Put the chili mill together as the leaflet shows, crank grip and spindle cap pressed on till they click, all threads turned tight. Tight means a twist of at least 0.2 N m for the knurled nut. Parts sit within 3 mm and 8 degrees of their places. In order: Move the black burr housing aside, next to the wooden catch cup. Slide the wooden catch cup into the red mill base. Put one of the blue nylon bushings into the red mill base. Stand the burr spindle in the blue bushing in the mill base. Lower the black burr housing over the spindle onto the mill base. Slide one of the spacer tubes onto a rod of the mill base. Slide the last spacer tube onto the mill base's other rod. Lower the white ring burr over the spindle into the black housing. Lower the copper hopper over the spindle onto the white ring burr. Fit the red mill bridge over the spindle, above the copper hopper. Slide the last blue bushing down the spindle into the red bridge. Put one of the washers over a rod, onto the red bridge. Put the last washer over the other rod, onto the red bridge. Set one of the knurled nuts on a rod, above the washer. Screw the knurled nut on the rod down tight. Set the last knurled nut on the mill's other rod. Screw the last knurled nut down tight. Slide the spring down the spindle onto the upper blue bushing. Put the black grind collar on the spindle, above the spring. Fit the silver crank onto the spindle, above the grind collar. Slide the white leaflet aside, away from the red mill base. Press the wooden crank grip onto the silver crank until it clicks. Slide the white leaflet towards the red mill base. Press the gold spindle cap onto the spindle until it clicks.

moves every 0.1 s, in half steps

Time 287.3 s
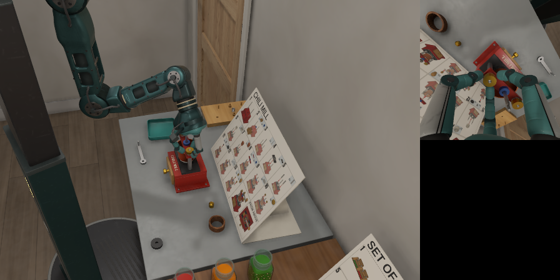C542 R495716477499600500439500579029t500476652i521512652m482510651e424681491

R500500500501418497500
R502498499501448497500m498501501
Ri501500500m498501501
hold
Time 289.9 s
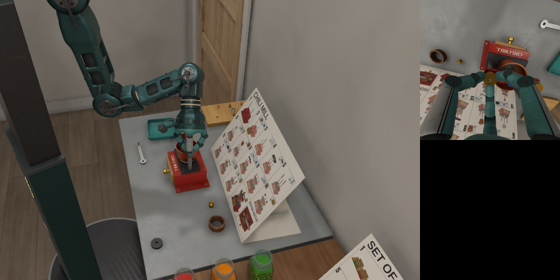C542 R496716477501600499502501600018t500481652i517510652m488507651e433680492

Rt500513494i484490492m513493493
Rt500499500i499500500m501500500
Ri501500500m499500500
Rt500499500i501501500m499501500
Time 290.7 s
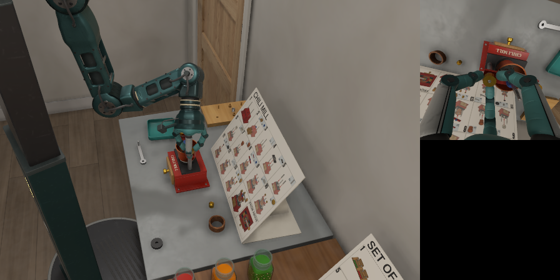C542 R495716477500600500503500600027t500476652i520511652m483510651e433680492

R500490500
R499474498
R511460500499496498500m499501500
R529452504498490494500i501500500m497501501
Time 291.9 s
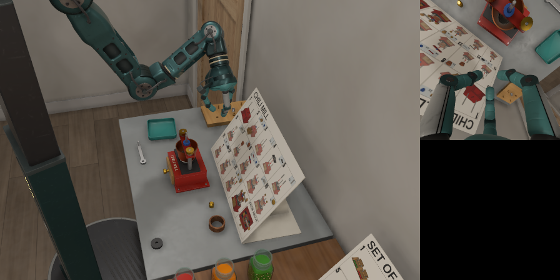C542 R520696509504600498464503593032t500475652i521512652m479512652e457671506

R525480617501472502500
R516480618501474504500
R508482619503474503500
R497482618503474503500
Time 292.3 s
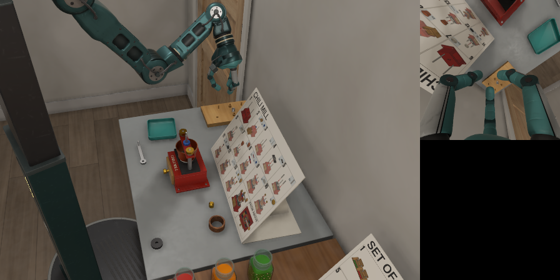C542 R524692535502600499445502584032t500475652i521512652m479512652e463665518

R489484613501474502500
R484486606501476502500
R484494587501482502500
R487504562503486501500
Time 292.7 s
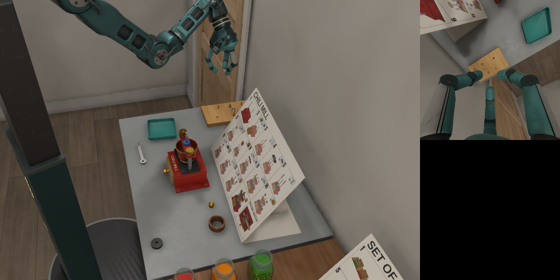C542 R521689557500600499432501573032t500475652i521512652m479512652e464659530

R492510535503492501500
hold
R500500500
hold
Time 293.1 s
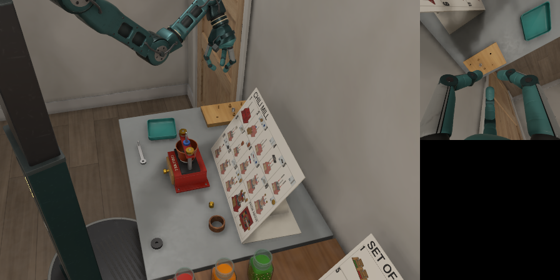C542 R520691562500600500429500571032t500475652i521512652m479512652e463658532

hold
R500502500
R500510500e500510500
R500522500e500522500
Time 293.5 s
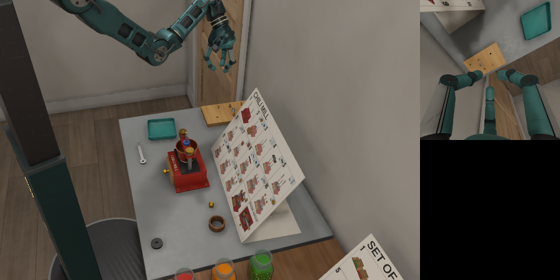C542 R520692562500600500429500571032t500475652i521512652m479512652e463659532

R500532500e501534502
R500542500e500542500
R500550500e497546499
R500552500e497544499
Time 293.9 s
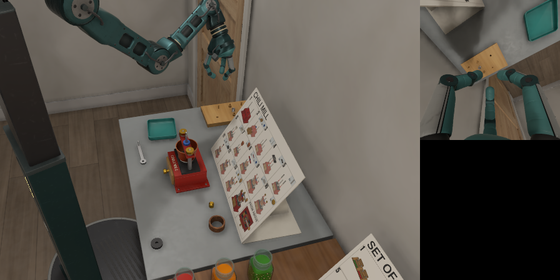C542 R520701562500600500429500571032t500475652i521512652m479512652e463667532

R500546500e500542500
R500542500e500542500
R500540500e500542500
R500542500e500542500
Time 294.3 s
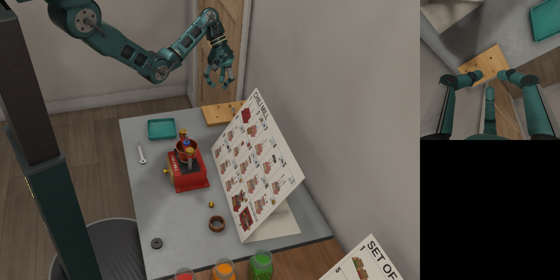C542 R520710562500600500429500571032t500475652i521512652m479512652e463676531

R500542500e500542500
R500540500e500542500
R500540500e500542500
R500542500e500542500
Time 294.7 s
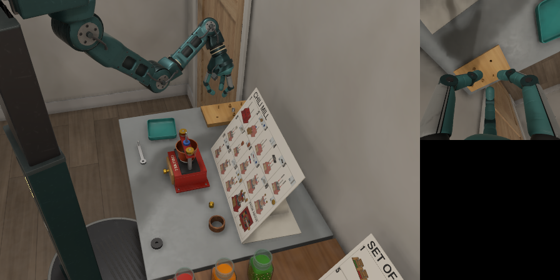C542 R520719562500600500429500571032t500475652i521512652m479512652e463685531

R500542500e500542500
R500544500e500542500
R500540500e500542500
R500542500e500542500
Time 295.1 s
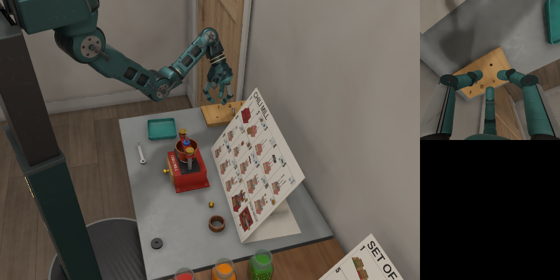C542 R520729562500600500429500571032t500475652i521512652m479512652e463695531

R500540500e500542500
R500540500e500542500
R500536500e501542502
R500528500e501538504
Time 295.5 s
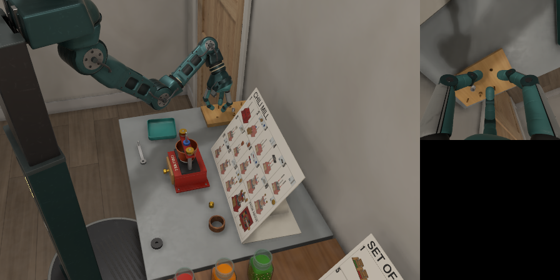C542 R520737562500600500429500571032t500475652i521512652m479512652e463704532

R500518500e501524502
hold
hold
hold
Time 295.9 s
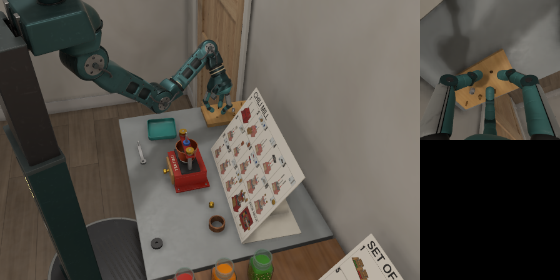C542 R520739562500600500429500571032t500475652i521512652m479512652e463707532

hold
R526496518
R554490535497500499500
R569494547
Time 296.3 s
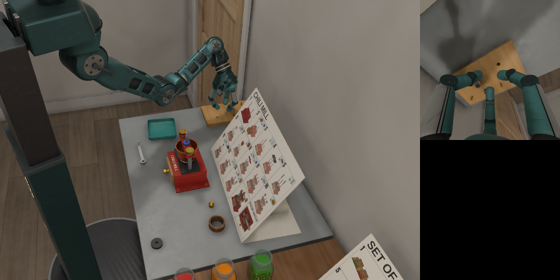C542 R527738567500600499429501571032t500475652i521512652m479512652e467701535

R567504548500500500500
R549516535
R526524518
R509518507502500499500
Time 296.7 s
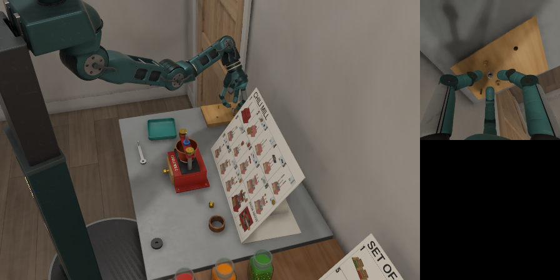C542 R536742573499600499429500571032t500475652i521512652m479512652e475688541

R501506502
hold
hold
hold
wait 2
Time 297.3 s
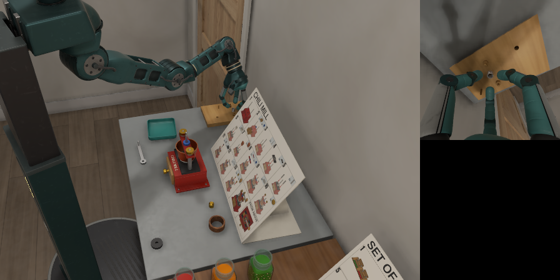C542 R536742573500600500429500571032t500475652i521512652m479512652e475688541

R500512500t500501500
R500524500t500506498i493496497m508496497
R500528500t500502500i499500500m502499500
R500524500t500503499i496498499m504497498
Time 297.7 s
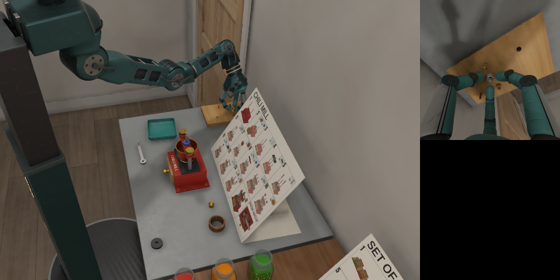C542 R536746573500600500429500571024t500479651i518510651m483510651e475688541

R500514500t500511496i487492494m513492494
Rt500499500i501500500m500500501
Rt500505498i494496497m507496497
Rt500494503i507504504m492505504
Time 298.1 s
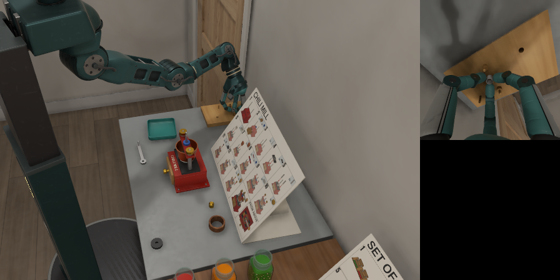C542 R536748573500600500429500571015t500482650i514508649m487507650e475688541

Rt500498503i504502504m497502503
Rt500500502i502501503m499501503
Rt500504501i497499501
Rt500506500i496497500m505497500
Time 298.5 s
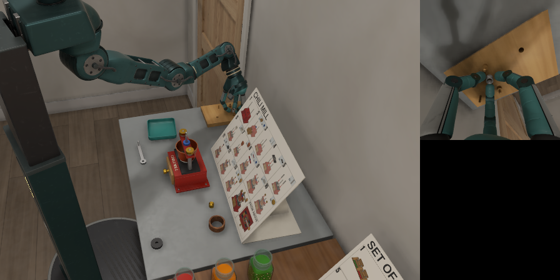C542 R536748573500600500429500571018t500482653i516509653m486508653e475688541

Rt500505500i496497500m505497500
Rt500506500i495497500m505497500
Rt500504500i498499500m503499500
Rt500503498i495497497m505497497
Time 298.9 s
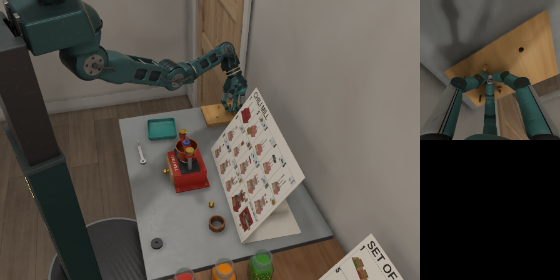C542 R536747573500600500429500571011t500487654i513508654m489506654e475688541

Rt500506496i491495494m509495494
hold
R500498500
R501480497
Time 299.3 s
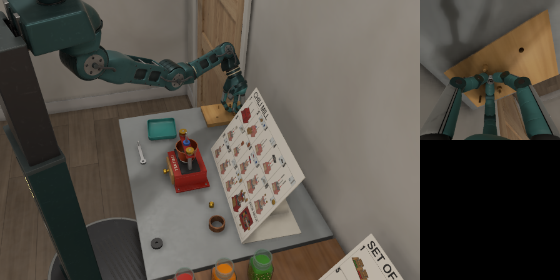C542 R536748573500600500429500571009t500488652i512507652m490506652e475688541

R505460492500502500500m507496496
R514450474500506500500
R524450455500510500500
R524464450500510500500
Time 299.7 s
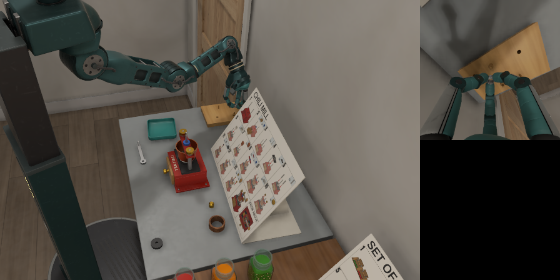C542 R539738568500600500432500574009t500488652i512507652m490506652e477689539

R518482461500508500500
R509494478
R502498493498502501500
hold
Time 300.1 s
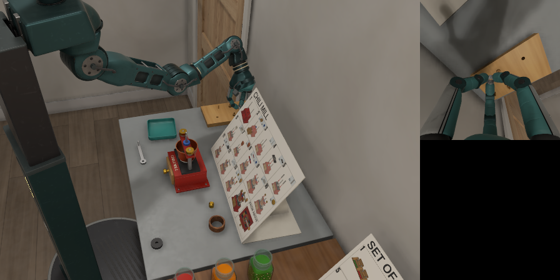C542 R541736562500600500435500576009t500488652i512507652m490506652e478689536

hold
hold
R500494500
R500482500e500482500
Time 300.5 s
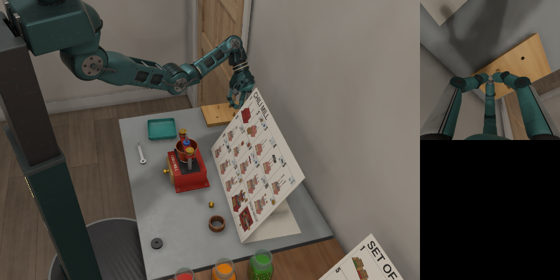C542 R541735562500600499435500576009t500488652i512507652m490506652e478689536

R500468500e500466500
R500456500e500458500
R500448500e500458500
R500450500e500458500
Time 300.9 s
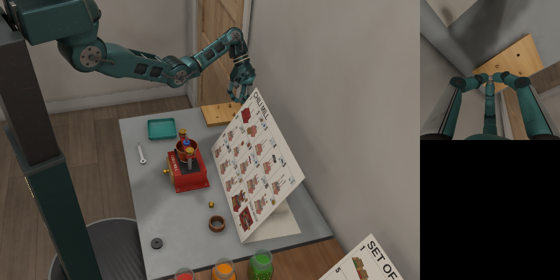C542 R541726563500600499435500576009t500488652i512507652m490506652e479681536

R500458500e500460500
R500464500e500462500
R500462500e500462500
R500462500e500462500
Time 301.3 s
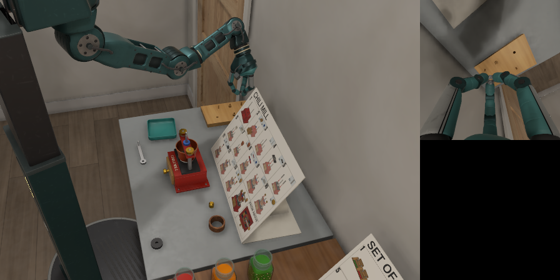C542 R541717563500600499435500576009t500488652i512507652m490506652e479672536

R500464500e499462498
R500460500e500460500
R500460500e500460500
R500462500e500462500
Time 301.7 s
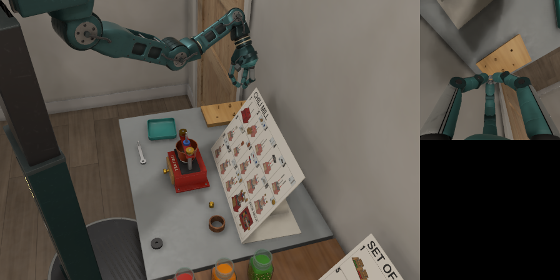C542 R541709563500600499435500576009t500488652i512507652m490506652e479664536

R500464500e499464498
R500464500e499464498
R500464500e500462500
R500468500e499462498
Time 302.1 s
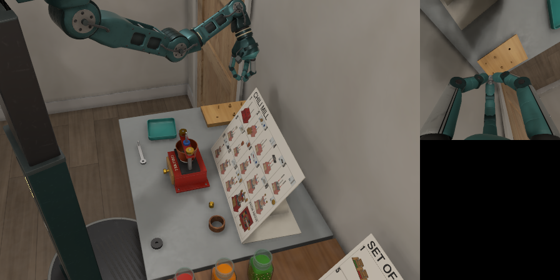C542 R541701563500600499435500576009t500488652i512507652m490506652e479656536

R500480500e497470499
R500492500e497486499
hold
hold
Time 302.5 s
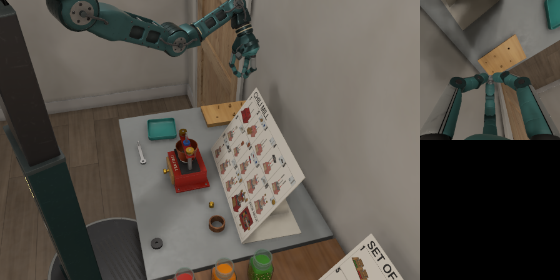C542 R541698563500600499435500576009t500488652i512507652m490506652e478652536

hold
hold
Rt500506497i492495496m508497496 B496500500
Rm508497496 B486500500
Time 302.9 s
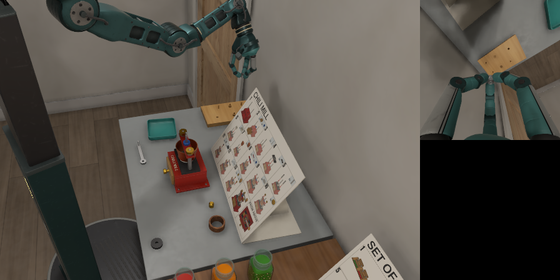C542 R540699562500600499435500576009t500488652i512507652m490506652e478652536

Rm508497496 B474500500
Rm508497496 B462500500
Rm508497496 B452500500
Rm508497496 B444500500
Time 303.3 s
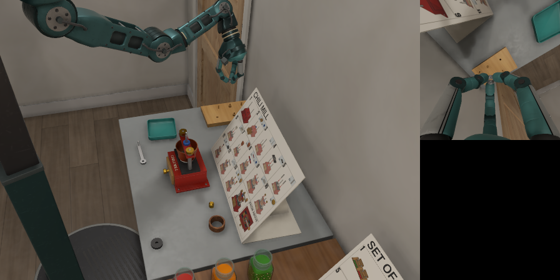C542 R526698552500600499435500576009t500488652i513507652m490506652e466652527

Rm508497496 B439500499
Rm508497496 B435500499
Rm508497496 B434500499
Rm508497496 B437500500
